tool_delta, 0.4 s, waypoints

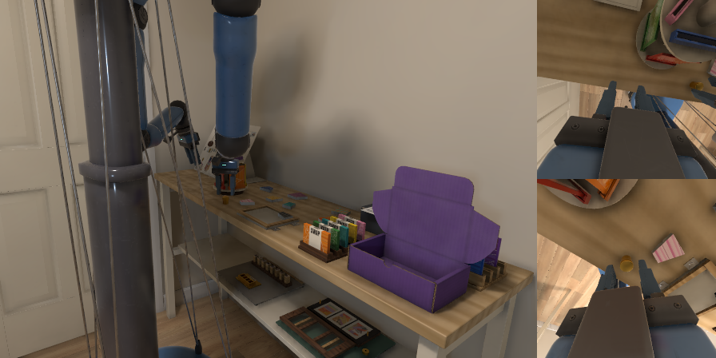R -156 364 1300, 0 100 0, 100 0 -9, 42. L -304 280 1462, 24 95 18, 59 1 -81, 36. Base. Camera 1253, 0 23 97, 100 -2 0

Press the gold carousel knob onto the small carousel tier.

R500500524500500501500 L500500500 B500500500
